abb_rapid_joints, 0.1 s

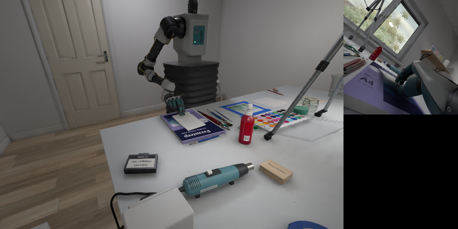R joints -38 21 122 85 23 -67, 340 -299 778, 77 -13 -63, 62 -11 78, 2, tips 15 36 125, 24 53 125, 6 54 125, -10 43 56, -22 42 51. Torso joints 323. Camera 1019 -703 1108, -82 42 -39, 47 88 -4
MoveAbsJ [-38.3,20.9,122.3,84.8,22.7,-66.7], vmax, fine, tool0;
g_MoveTo 2.1;
Set_thumb [14.5,36.2,124.8];
Set_index [23.6,52.8,125.3];
Set_middle [6.4,53.9,125.5];
Set_ring [-10.1,43.4,55.6];
Set_little [-22.1,42.1,51.1];
Set_torso [323.0];

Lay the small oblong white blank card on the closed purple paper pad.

MoveAbsJ [-39.2,25.4,124.6,97.3,24.8,-75.4], vmax, fine, tool0;
g_MoveTo 1.1;
Set_thumb [14.6,37.7,124.2];
Set_index [23.5,54.2,125.2];
Set_middle [6.4,55.2,125.2];
Set_ring [-10.3,43.6,55.3];
Set_little [-21.7,42.1,51.3];
